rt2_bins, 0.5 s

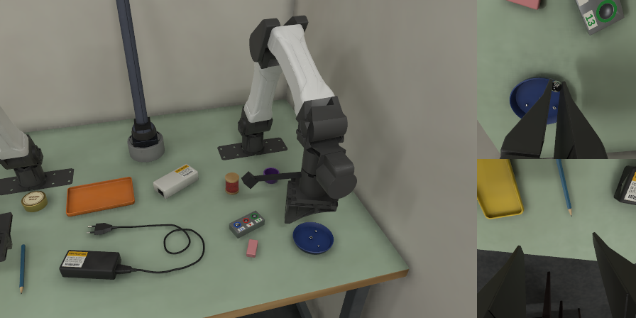R 399 -299 127, -2 0 -100, -6 100 0, 75. L 399 280 56, 1 0 -100, -94 35 -1, 10. Camera 962 18 684, -77 20 -61, 25 97 0

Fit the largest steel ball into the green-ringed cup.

0 128 128 128 128 128 128 0 83 81 121 128 130 127 229
